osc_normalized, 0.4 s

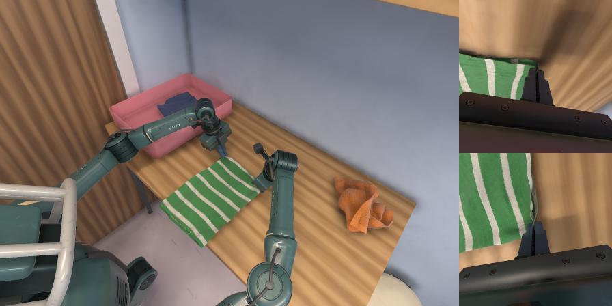R 634 -69 796, 16 38 -91, 98 1 18, 2. L 637 118 794, 17 -23 -96, 98 0 17, 2. Base. Camera 183 -340 1475, 50 47 -72, 70 -72 2

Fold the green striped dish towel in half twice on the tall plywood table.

[0.002, 0.002, 0.000, 0.000, 0.000, -0.006, 1.00, 0.000, -0.002, -0.007, 0.000, 0.000, 0.000, 1.00, 0.000, 0.000, 0.000]
